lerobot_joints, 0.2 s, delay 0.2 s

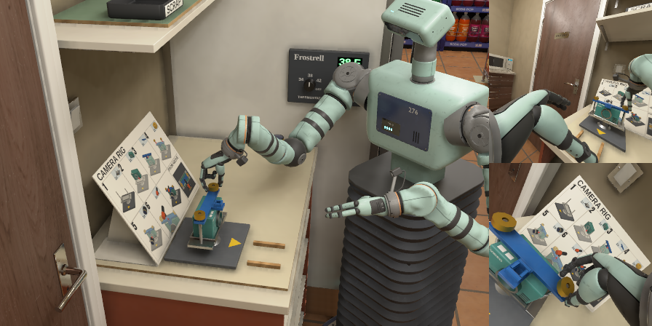R joints 56 9 0 83 36 -144 105, 601 -234 161, 0 -1 -100, 66 -76 0, 7, tips -3 26 104, 29 54 105, 6 37 60. L joints 12 31 -16 135 45 -56 85, 434 88 183, 26 -86 -45, -95 -16 -25, 81, tips 13 10 103, 18 -89 104, 3 -89 105. Torso joints 280. Base. Camera 1340 871 952, -54 -70 -48, -79 61 -1
{"right_j1.pos": 56.0, "right_j2.pos": 8.7, "right_j3.pos": -0.3, "right_j4.pos": 83.2, "right_j5.pos": 35.8, "right_j6.pos": -144.0, "right_j7.pos": 105.1, "right_grip.pos": 9, "right_thumb_x.pos": -3.3, "right_thumb_y.pos": 26.1, "right_thumb_z.pos": 104.3, "right_index_x.pos": 28.5, "right_index_y.pos": 54.4, "right_index_z.pos": 104.8, "right_middle_x.pos": 5.7, "right_middle_y.pos": 37.2, "right_middle_z.pos": 60.0, "left_j1.pos": 11.8, "left_j2.pos": 31.5, "left_j3.pos": -15.7, "left_j4.pos": 135.4, "left_j5.pos": 45.1, "left_j6.pos": -55.7, "left_j7.pos": 84.6, "left_grip.pos": 100, "left_thumb_x.pos": 12.7, "left_thumb_y.pos": 10.3, "left_thumb_z.pos": 103.3, "left_index_x.pos": 17.8, "left_index_y.pos": -89.0, "left_index_z.pos": 104.3, "left_middle_x.pos": 3.4, "left_middle_y.pos": -89.5, "left_middle_z.pos": 105.3, "t1.pos": 279.8, "forward.pos": 0.0, "left.pos": 0.0, "turn_left.pos": 0.0}

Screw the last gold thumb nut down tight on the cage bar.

{"right_j1.pos": 56.0, "right_j2.pos": 8.7, "right_j3.pos": -0.3, "right_j4.pos": 83.1, "right_j5.pos": 35.8, "right_j6.pos": -144.0, "right_j7.pos": 105.1, "right_grip.pos": 0, "right_thumb_x.pos": 7.0, "right_thumb_y.pos": 32.3, "right_thumb_z.pos": 104.1, "right_index_x.pos": 21.5, "right_index_y.pos": 48.0, "right_index_z.pos": 103.8, "right_middle_x.pos": 5.7, "right_middle_y.pos": 37.2, "right_middle_z.pos": 60.1, "left_j1.pos": 11.8, "left_j2.pos": 31.5, "left_j3.pos": -15.7, "left_j4.pos": 135.4, "left_j5.pos": 45.2, "left_j6.pos": -55.7, "left_j7.pos": 84.6, "left_grip.pos": 100, "left_thumb_x.pos": 12.7, "left_thumb_y.pos": 10.2, "left_thumb_z.pos": 103.3, "left_index_x.pos": 17.8, "left_index_y.pos": -89.0, "left_index_z.pos": 104.3, "left_middle_x.pos": 3.4, "left_middle_y.pos": -89.4, "left_middle_z.pos": 105.3, "t1.pos": 279.7, "forward.pos": 0.0, "left.pos": 0.0, "turn_left.pos": 0.0}
